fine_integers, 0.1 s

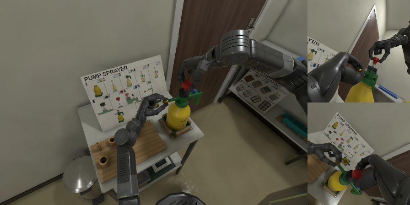R 481 -158 305, 0 0 -100, 98 19 0, 29, tips 15 24 124, 24 68 125, 6 68 125, -10 43 56, -22 42 51. L 495 -70 220, -16 -99 -1, -78 13 -61, 6, tips 19 -37 123, 25 -57 125, 7 -57 125, -10 -43 56, -22 -42 51. Base. Camera 165 182 703, 55 -33 -76, -48 -88 3
48080,-15841,30493,19978,24215,4,2880,1541,2396,12389,2361,6787,12523,574,6765,12517,-994,4297,5606,-2202,4211,5068,49477,-7020,21987,6741,-17001,15596,565,1906,-3675,12329,2502,-5744,12520,678,-5735,12494,-1046,-4331,5558,-2192,-4162,5077,0,0,0

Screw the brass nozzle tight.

48068,-15916,30477,19978,24212,-15,1386,1619,3707,12081,2219,5963,12321,630,6127,12290,-1005,4320,5602,-2173,4210,5058,49529,-7216,22062,3004,-19435,18610,0,1506,-5775,11429,2161,-4488,12043,578,-4635,11894,-1068,-4366,5528,-2133,-4117,5127,-10,-5,-2
